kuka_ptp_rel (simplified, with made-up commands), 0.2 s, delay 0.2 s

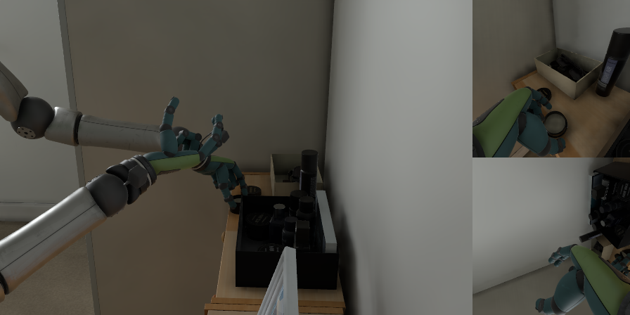R joints -6 8 -29 109 62 15 89, 504 -42 335, 48 47 74, 87 -16 -46, 71, tips 15 4 124, 23 90 126, 6 91 125, -10 40 66, -21 39 59. L joints 32 16 -40 65 -3 -50 94, 685 170 35, 32 -34 -88, -73 -69 0, 40, tips 15 -9 125, 15 -84 125, 6 -44 74, -10 -40 66, -21 -39 60. Camera 179 -963 638, 38 85 -37, 91 -41 0

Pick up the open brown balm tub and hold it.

R: GRIP(71.7)
L: GRIP(34.9)
L: SET_thumb({thumb_x -0.1, thumb_y -4.9, thumb_z 0.0})
L: SET_index({index_x 0.0, index_y 5.1, index_z 0.0})
